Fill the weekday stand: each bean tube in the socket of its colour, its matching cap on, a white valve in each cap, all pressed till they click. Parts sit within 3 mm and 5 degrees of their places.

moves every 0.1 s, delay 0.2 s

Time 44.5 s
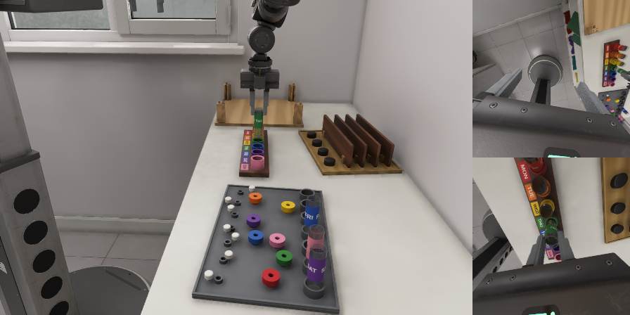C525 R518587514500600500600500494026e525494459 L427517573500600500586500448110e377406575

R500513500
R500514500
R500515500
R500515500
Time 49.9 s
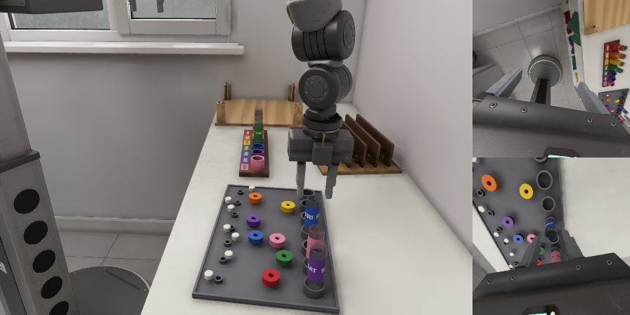C525 R540592405500600500600500495044e514464403 L427517573500600500586500448110e376406574

R500510501
R500513500
R500513500
R500509500
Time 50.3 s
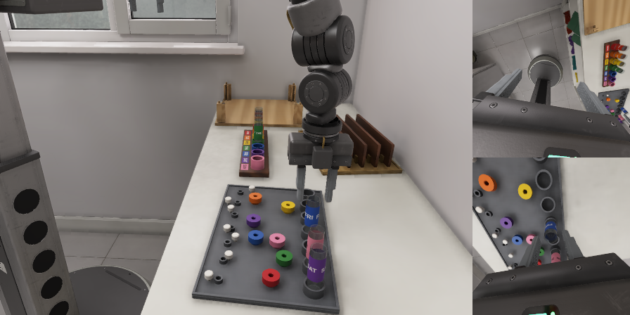C525 R540595406500600500600500495044e515467404 L427517573500600500585500448110e376406574

R499505500
R500502500
hold
hold
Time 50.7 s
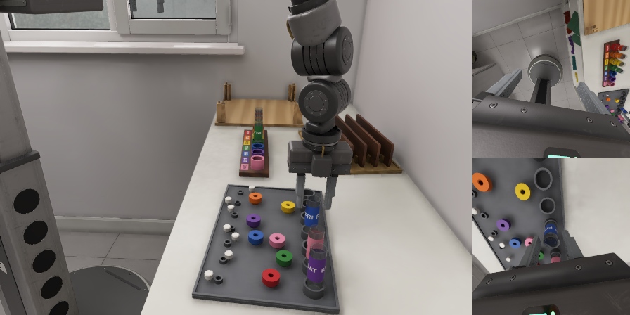C525 R540598406500600500600500495044e516469406 L427517573500600500586500448110e376406574

R500500500500501500460
R500500500500501500460
R499500500500500500460
R499499500500500500468
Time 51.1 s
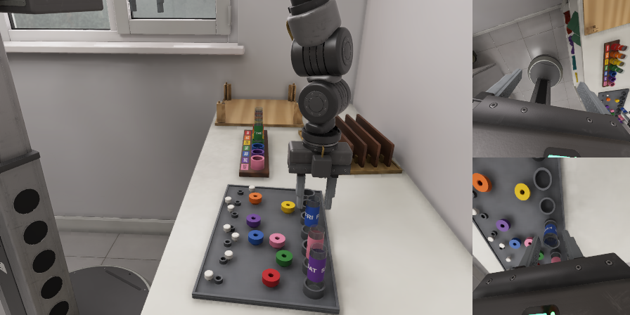C525 R540598406500600500600500494032e516470406 L427517573500600500586500448110e376406574

hold
hold
R500499500
R500495500
R500488501
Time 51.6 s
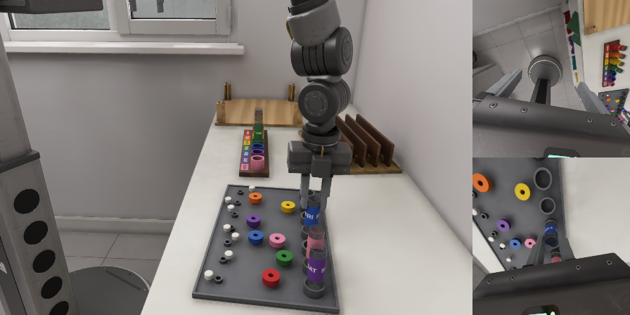C525 R540598406500600500600500494026e515469406 L427517573500600500586500448110e376406574

R499479504
R497473511
R493477527
R490485543
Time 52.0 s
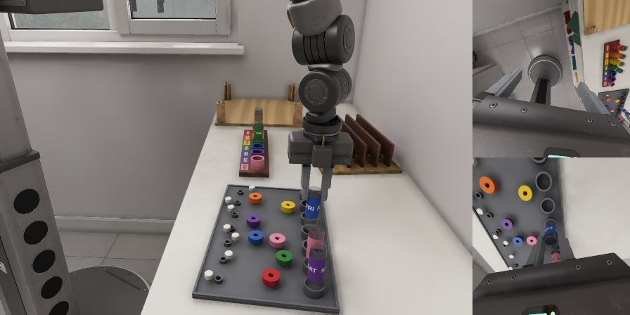C525 R540590407500600500600500494026e514463403 L427517573500600500586500448110e376406574

R489493552
R489496554
R488498555
R488497555
